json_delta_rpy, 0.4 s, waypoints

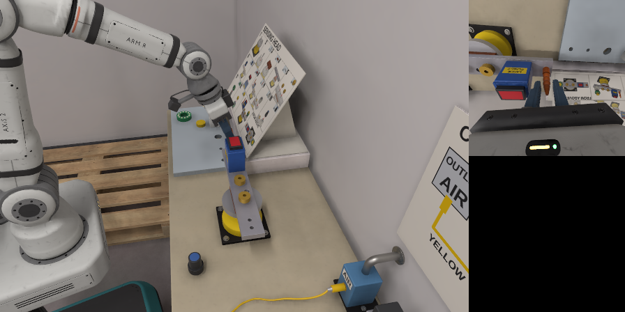R 550 -12 167, 34 -4 -94, 11 99 0, 23. Camera 267 -688 673, 32 71 -63, 91 -42 -2

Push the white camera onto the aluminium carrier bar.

{"arm": {"position": {"x": -2.4, "y": 56.8, "z": 61.8}, "grip": 0.53}}
